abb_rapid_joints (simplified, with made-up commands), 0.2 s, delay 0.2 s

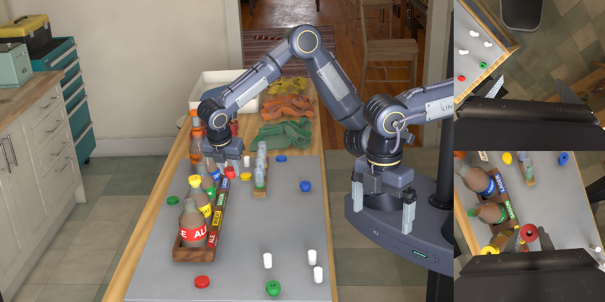R joints 20 20 -3 90 -34 78 -39, 373 -456 1070, -30 -17 -94, -48 87 0, 37. L joints -23 18 3 88 -19 83 30, 429 120 1189, 0 0 -100, 0 100 0, 110. Torso joints 584. Base. Camera 1246 708 1829, -54 -72 -43, -77 63 -9
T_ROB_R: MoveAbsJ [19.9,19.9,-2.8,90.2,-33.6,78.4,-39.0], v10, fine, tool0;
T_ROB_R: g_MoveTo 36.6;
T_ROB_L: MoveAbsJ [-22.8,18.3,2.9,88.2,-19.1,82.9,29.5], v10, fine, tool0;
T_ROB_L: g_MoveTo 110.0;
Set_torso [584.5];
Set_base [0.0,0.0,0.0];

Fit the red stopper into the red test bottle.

T_ROB_R: MoveAbsJ [16.9,34.2,1.5,67.9,-35.1,87.6,-42.9], v500, fine, tool0;
T_ROB_R: g_MoveTo 21.1;
T_ROB_L: MoveAbsJ [-22.7,18.3,2.9,88.3,-19.1,82.9,29.5], v10, fine, tool0;
Set_base [0.1,0.1,0.0];
